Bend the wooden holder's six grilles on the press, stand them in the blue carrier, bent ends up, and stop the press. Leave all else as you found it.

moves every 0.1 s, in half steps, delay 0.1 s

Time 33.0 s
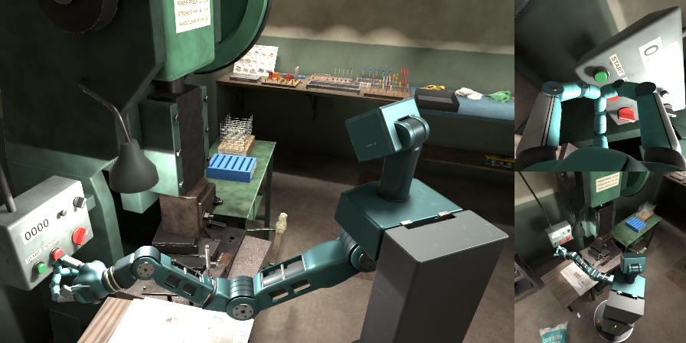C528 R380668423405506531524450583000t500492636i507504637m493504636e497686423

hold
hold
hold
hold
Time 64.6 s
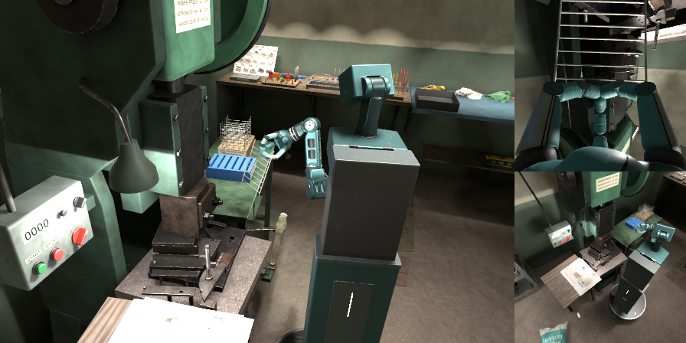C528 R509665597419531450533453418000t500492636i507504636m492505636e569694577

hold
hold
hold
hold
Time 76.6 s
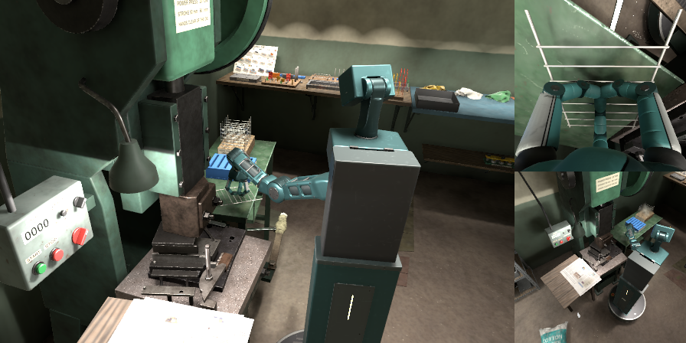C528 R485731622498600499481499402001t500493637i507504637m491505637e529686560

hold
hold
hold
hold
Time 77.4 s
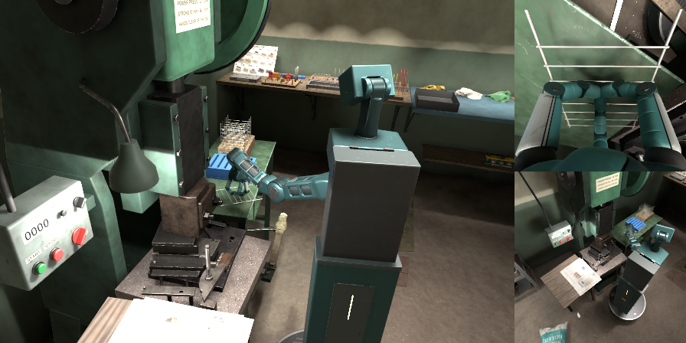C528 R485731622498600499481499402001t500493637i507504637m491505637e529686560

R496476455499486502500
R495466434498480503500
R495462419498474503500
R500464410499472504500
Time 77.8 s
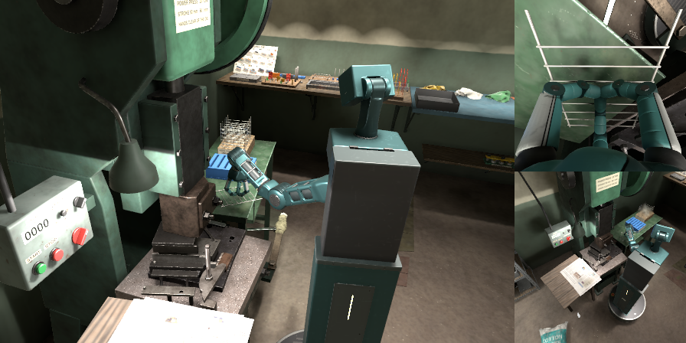C528 R484726612496600498491498400001t500493637i507504637m491505637e530692555

R503470402499470504500
R506476395502466504500
R509482387504464505500
R514490381504464505500
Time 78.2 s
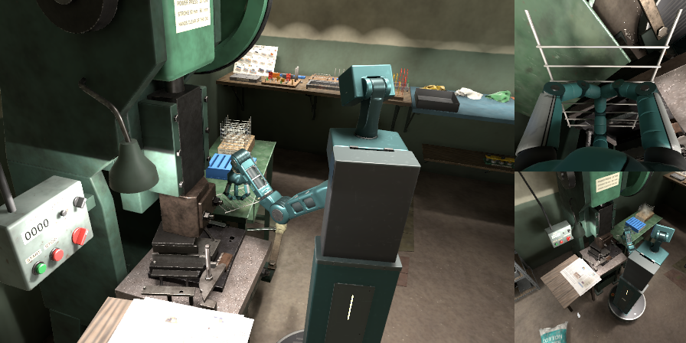C528 R484720592493600498514499401001t500493637i507504637m491505637e532702544

R518494379506464505500
R521498376508462506500
R524502371507460508500
R527504368505458506500
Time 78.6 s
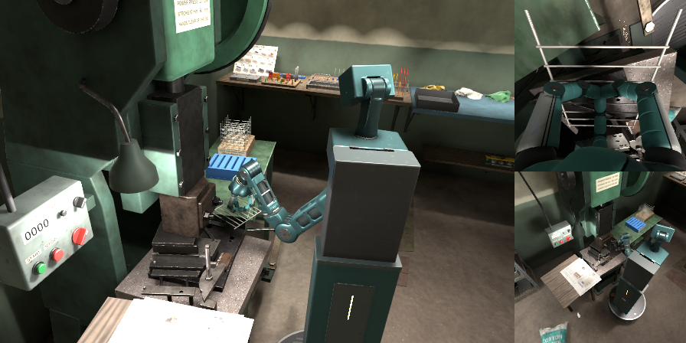C528 R487718565488599501540506409001t500493637i507504637m491505637e538713530

R526506365505456506500
R523508365502454507500
R521508366502454504500
R514508364500454503500
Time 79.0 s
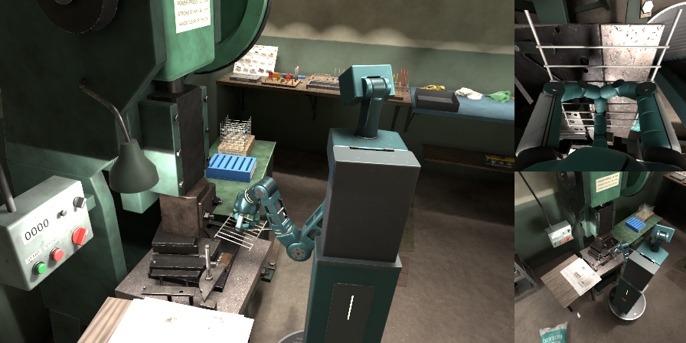C528 R492719537482598501567513427001t500493637i507504637m491505637e547721515

R508506366500454500500
R501498371500454500500
R491482381499458504500
R481464391499464512500
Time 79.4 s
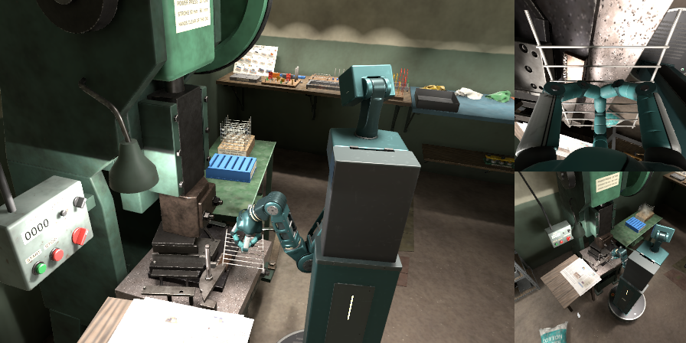C528 R494720508481598497587515454001t500493637i507504637m491505637e552724505

R471440406498468519500
R464418418498474523500
R457404428496478525500
R452398434495482526500
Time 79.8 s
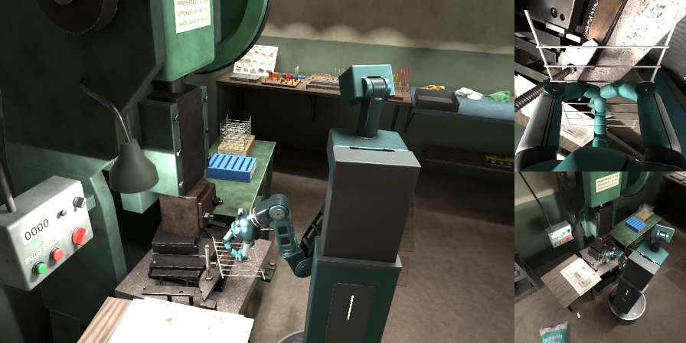C528 R488707487470595492593527475001t500493637i507504637m491505637e544719495

R445400437495484524500
R438408439494488518500
R429424442494492511500
R419442447495494504500
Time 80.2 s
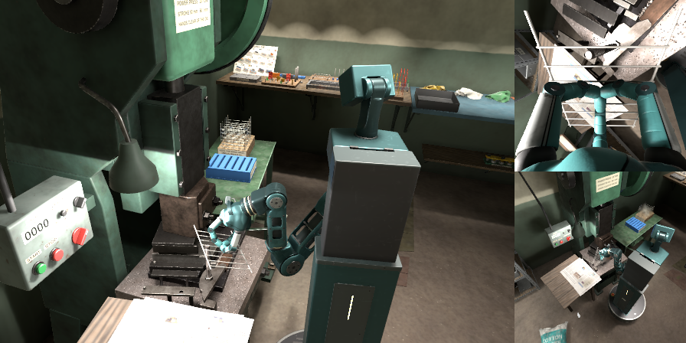C528 R476686473456589485590542485001t500493637i507504637m491505637e530707484

R415468454496498495500
R413492460500504487500
R416520469502510484500
R422544481504514481500
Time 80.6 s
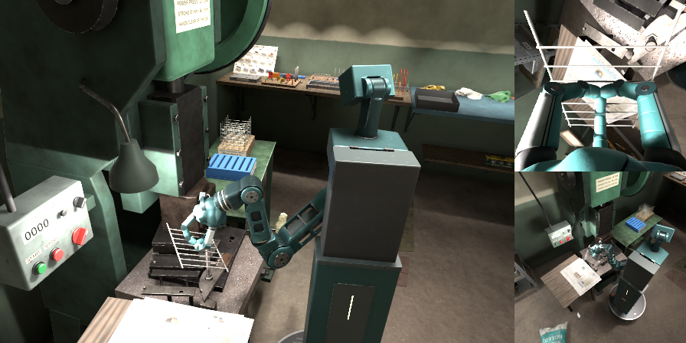C528 R458678462460590483591538486001t500493637i507504637m491505637e520694480

R432568497505520476500
R444586511505526474500
R454600525503530472500
R464608535502532471500
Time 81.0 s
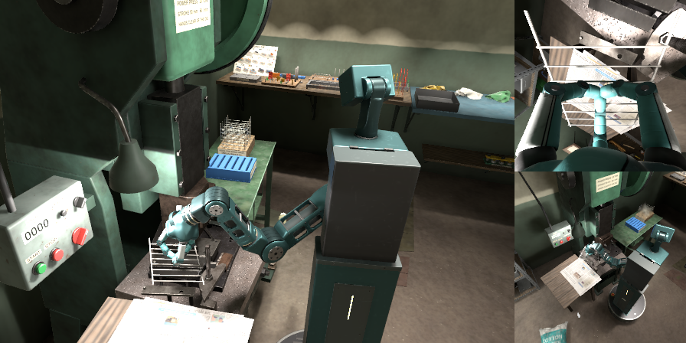C528 R443691460475596491594522474001t500493637i507504637m491505637e516688479

R473608542502532474500
R482602544502530477500
R489578534502522481500
R496548522501514488500
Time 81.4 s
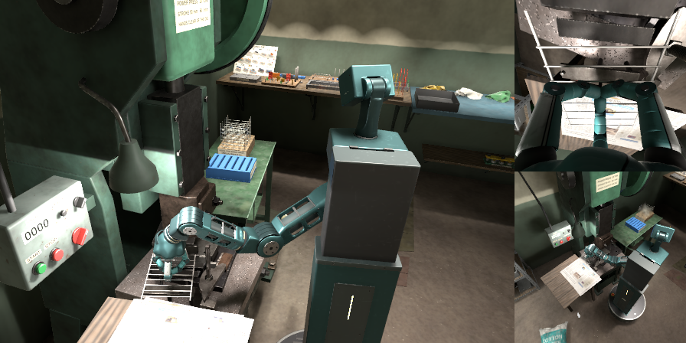C528 R437714469494600496588504453001t500493637i507504637m491505637e513686483

R500520510
R502506504500502500500
hold
hold
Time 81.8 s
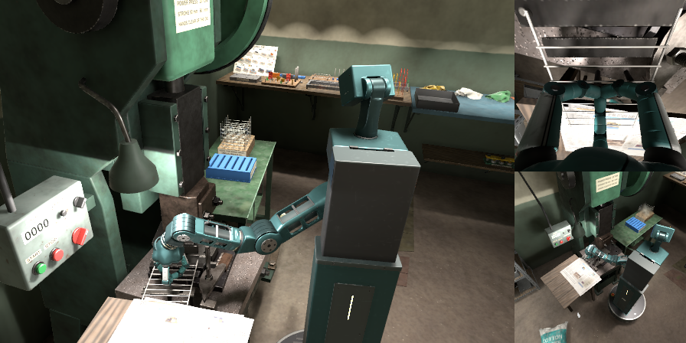C528 R437720472499600496585499448001t500493637i507504637m491505637e512685484

hold
hold
hold
hold
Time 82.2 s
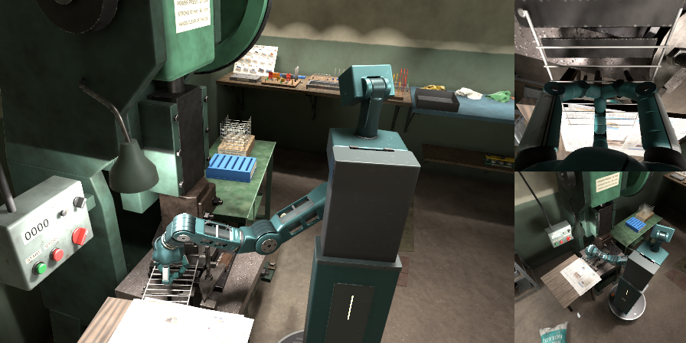C528 R437720472499600496585499448001t500493637i507504637m491505637e512685484

R499504504
R497510508
R496514512
R497518518
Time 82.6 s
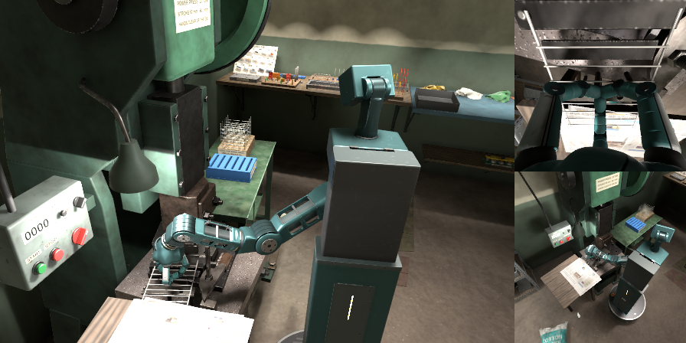C528 R437721472499600496585499448001t500493637i507504637m491505637e512686485

R498516519506500499500
R498510519508500499500
R498504516507500498500
R498504516506500499500
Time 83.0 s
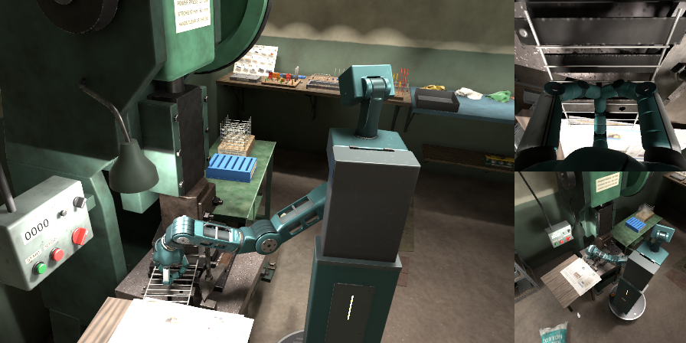C528 R436725476499600499585500448001t500493637i507504637m491505637e512686486

R498502513
R499502512
R500502507
R500504503
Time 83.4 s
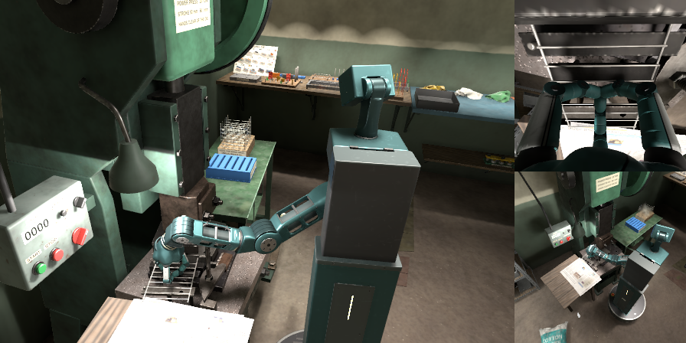C528 R435725479499600502585501448001t500493637i507504637m491505637e512686487

R500504503
hold
hold
hold
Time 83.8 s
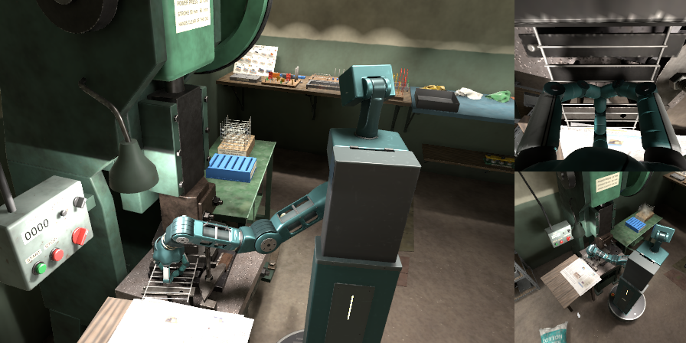C528 R435725479499600501585501448001t500493637i507504637m491505637e512687487

hold
Ri496498496
Rt500500499i499499498m503498498
Rt500494499i504502499m498501499
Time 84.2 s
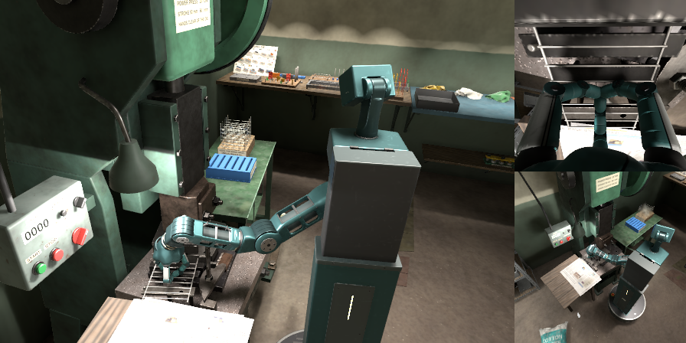C528 R435725479499600501585501448001t500493637i507504637m491505637e512687487

Rt500491500i506504500m495503500
Ri507504500
Ri504502500m495503501
Rt500499500
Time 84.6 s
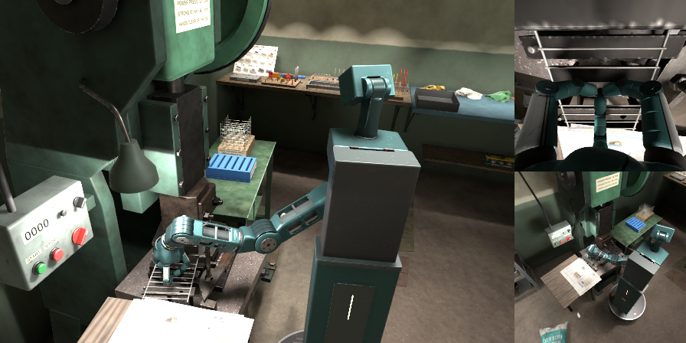C528 R435726480499600502585501448012t500485637i512507636m488507636e512687487

Rm497502501
hold
Ri501501501
R498500499m498501502
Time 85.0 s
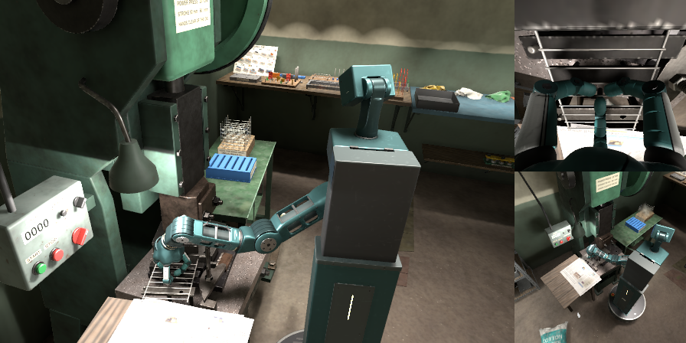C528 R435726480499600502585501448015t500484636i513508636m486508636e512687487

R498494499
R501488498
R501478498m500500501
R500474497m501499499
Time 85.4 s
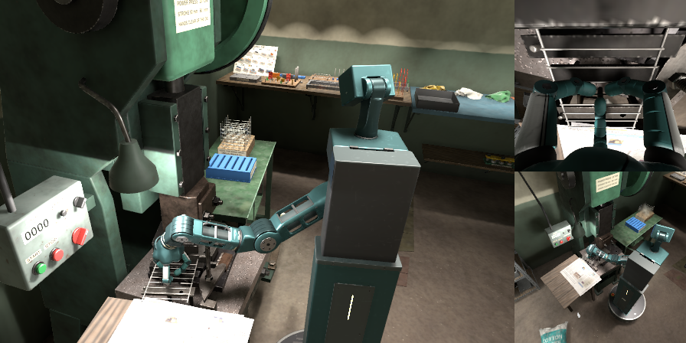C528 R435724480500600502585501448017t500484636i514508637m485509637e512686487

R499476494i499500500
R500484493
R501492496
hold
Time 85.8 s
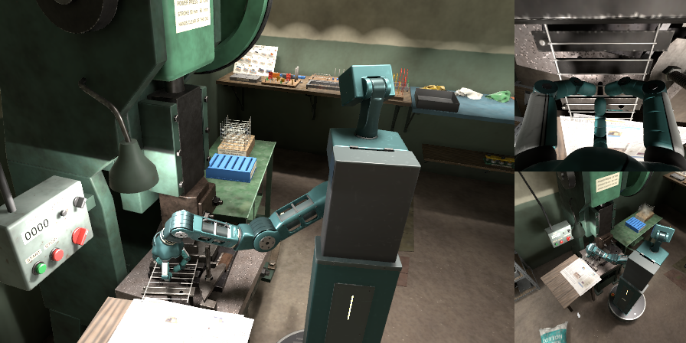C528 R435720479499600502585501448016t500484636i514508637m485508637e511684486

hold
hold
hold
hold
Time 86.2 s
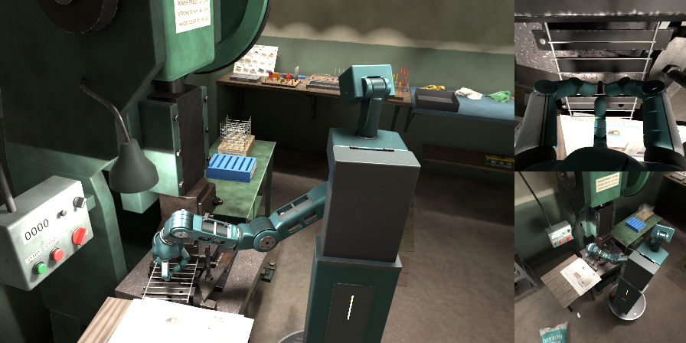C528 R435719478500600502585501448016t500484636i514508637m485508636e510684486

hold
hold
hold
R503486490498500503500t500497500i503502500m498501500
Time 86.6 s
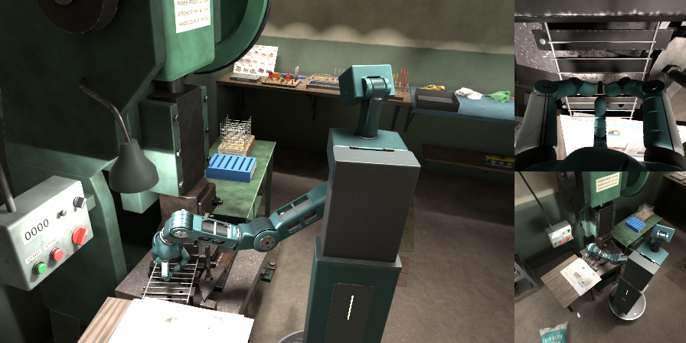C528 R435719478500600502585501448016t500484636i514508637m485508636e510684486

R505466476496498509500t500491500i508504500m493504500
R512438461494498518500t500487500i512507500m489507500
R520416450491496526500t500485504i514508505m486508505
R529402452488496529500t500486509i516509512m484509512
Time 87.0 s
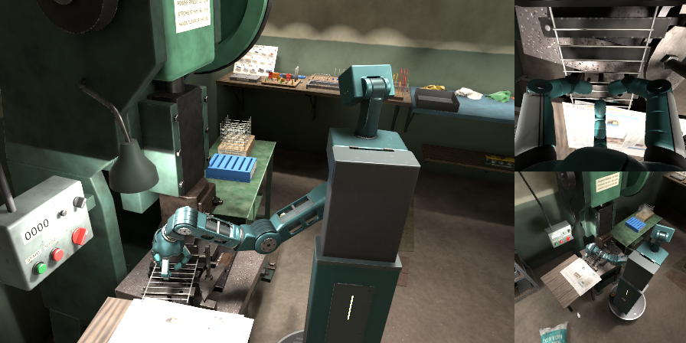C528 R436712474492600499585506448031t500476637i520512637m480512636e512685484

R539400462487496530500t500483515i513507513m487507513
R549406481488496529500t500482511i514508509m487508509
R557412500490498527500t500482506i515509505m485509505
R564422518491500526500
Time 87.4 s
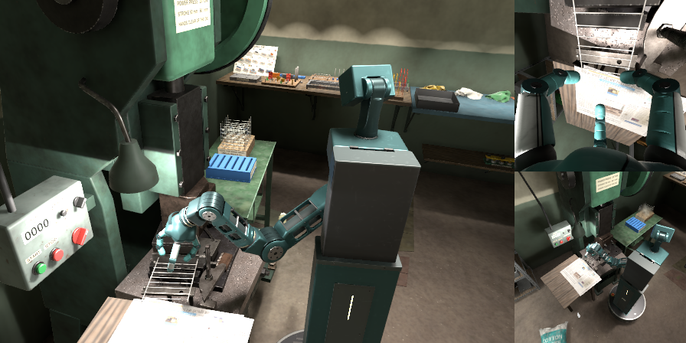C528 R444691465470595490584521450073t500454651i538522650m462522650e516689479

R569432534494502525500
R575446553496506525500
R580456567500512523500
R581468583504522518500
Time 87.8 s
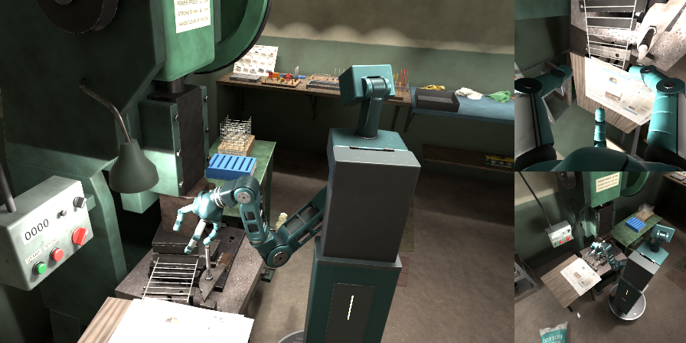C528 R458675472451586486577535447098t500443653i550529653m450529652e520695480

R577476595506530515500
R568484606511540508500
R562492614512550501500
R558504616512558494500
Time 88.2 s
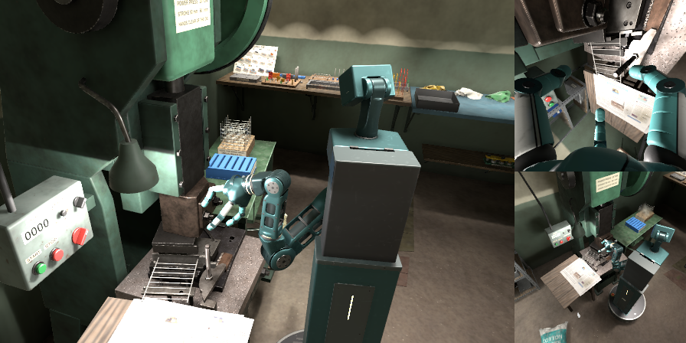C528 R475669492439579501559547434098t500443653i550529653m450529652e523698481

R555516616511562488500
R554530615509560484500
R555544616506556482500
R553560617503550480500
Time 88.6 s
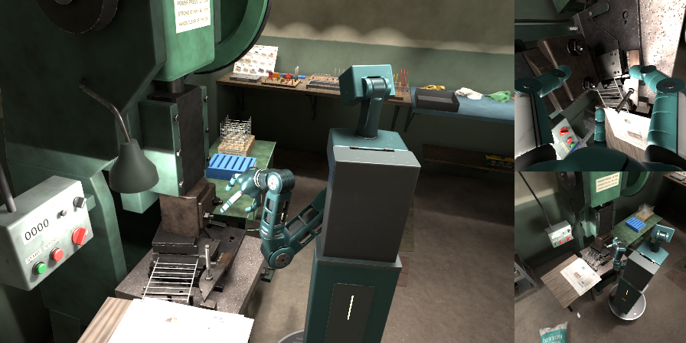C528 R487673517450581530530548418098t500443653i550529653m450529652e523700486

R549568614500546480500
R543574612499540482500
R540576610499536484500
R537578610497534488500
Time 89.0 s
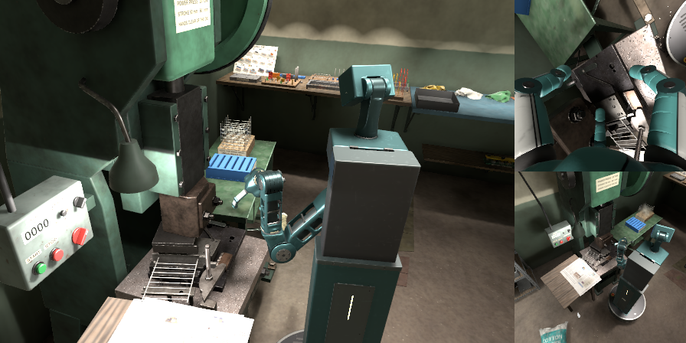C528 R499687542475587543507546411098t500443653i550529653m450529652e529710503

R536580609496532489500
R537582610496530492500
R539582609494528495500
R541584606494526498500
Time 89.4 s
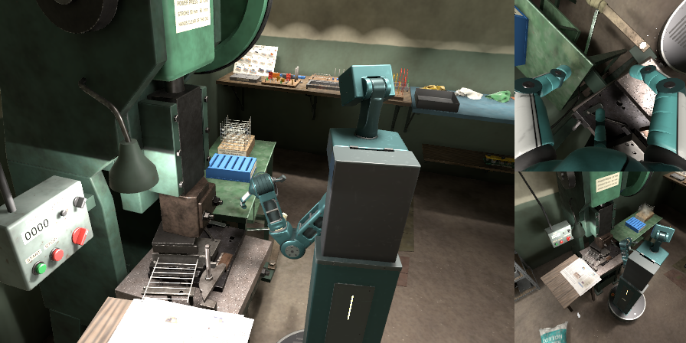C528 R508705566493590543489543410098t500443653i550529653m450529652e542718518

R544584605496524499500
R546586602494522501500
R550588600494520505500
R553590597494520508500
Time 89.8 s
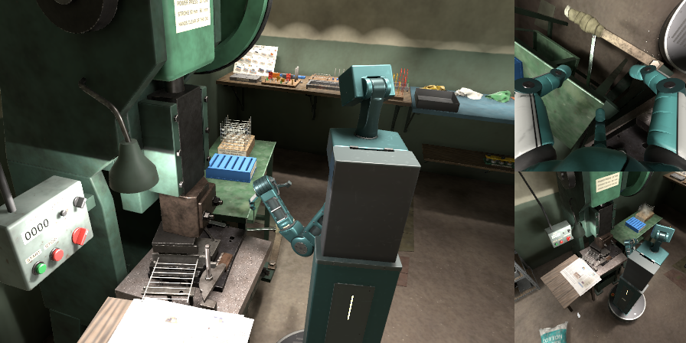C528 R518724589502592539473538412098t500443653i550529653m450529652e554722526

R557590595496520509500
R559592591496520512500
R559594589496518515500
R557594587497516518500
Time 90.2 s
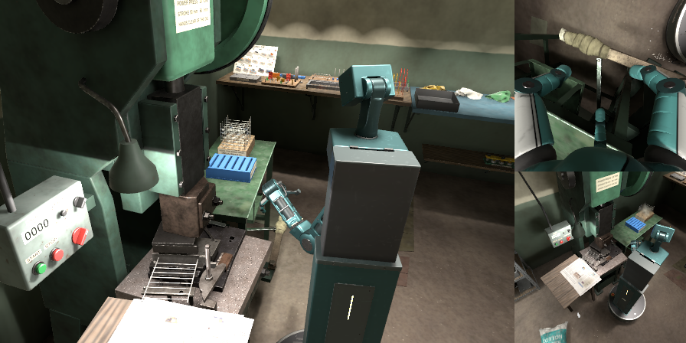C528 R531744609502594533457531415098t500443653i550529653m450529652e562723531

R553594582497516520500
R547592575499516524500
R537588565501514526500
R523566547502510521500
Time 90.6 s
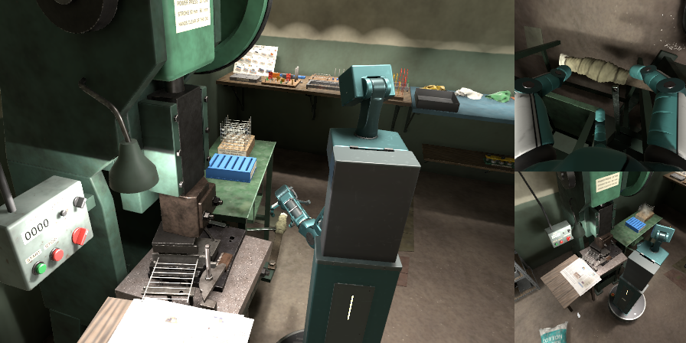C528 R543765626492595530442520421098t500443653i550529653m450529652e568723537

R510540530504506515500
R504518515
hold
R499498502500500500500
